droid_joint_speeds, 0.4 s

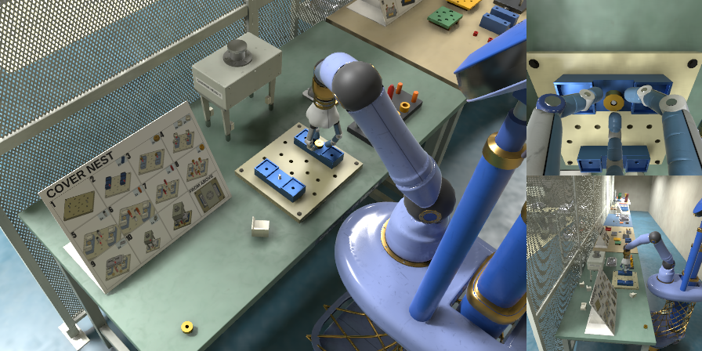R joints -34 34 -60 117 38 52 163, 443 -95 60, -1 0 -100, -87 50 1, 33, tips 0 -24 146, 20 12 145, -22 14 146. Torso joints 522. Base. Camera -164 778 1146, 45 -47 -76, -72 -69 0

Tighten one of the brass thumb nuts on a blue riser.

[0.17, -0.19, 0.26, -0.01, -0.28, -0.08, -1.02, 0.77, 0.000, -0.015, 0.007, 0.026, 0.014, 0.012, -0.024, 0.012, 0.013, 0.000, 0.000, 0.000, 0.000]
